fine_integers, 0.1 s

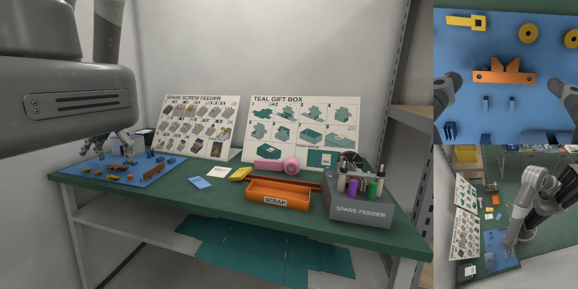R 463 357 861, -1 1 -100, -7 100 1, 110, tips 0 -68 176, 30 125 157, 0 65 178, -30 125 157. Base. Camera -98 -325 1130, 87 40 -27, 42 -91 -1
46341,35724,86077,1031,-31348,-139,10982,0,-6799,17592,3034,12452,15685,0,6513,17821,-3034,12480,15695,0,0,0

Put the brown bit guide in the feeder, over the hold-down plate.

46409,35743,85648,1039,-31358,-184,11034,0,-6828,17591,3034,12387,15740,0,6605,17812,-3034,12480,15712,4,-5,2
